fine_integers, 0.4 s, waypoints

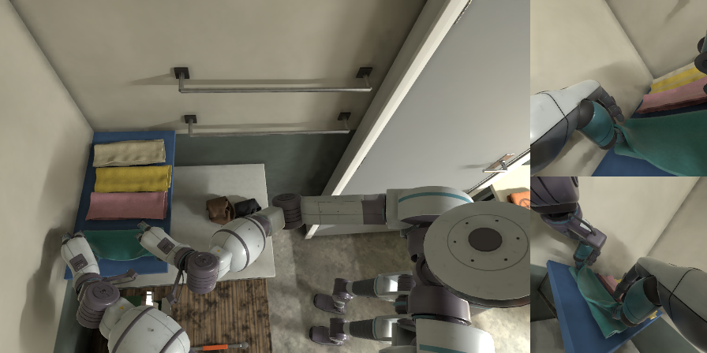R 892 64 1235, 52 -25 -82, 74 -37 57, 17, tips 21 39 153, 30 76 155, 6 77 154. L 1075 123 1234, 46 -35 -82, -66 49 -57, 15, tips 21 -40 153, 30 -76 155, 6 -75 154. Base. Camera 551 304 2227, 3 -49 -87, -98 -21 8
89173,6361,123502,22035,13700,4383,1698,2149,3897,15257,2971,7568,15537,590,7703,15425,107463,12253,123371,-12369,24726,-7806,1528,2109,-3962,15278,3002,-7583,15535,597,-7477,15382,0,0,0

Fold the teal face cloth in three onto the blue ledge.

89164,6561,123503,22031,13703,4388,2548,2126,3440,15311,2954,8055,15409,562,8075,15425,107394,12451,123379,-12403,24805,-7657,2584,2109,-3462,15278,3003,-8083,15430,597,-8078,15382,-25,13,-5
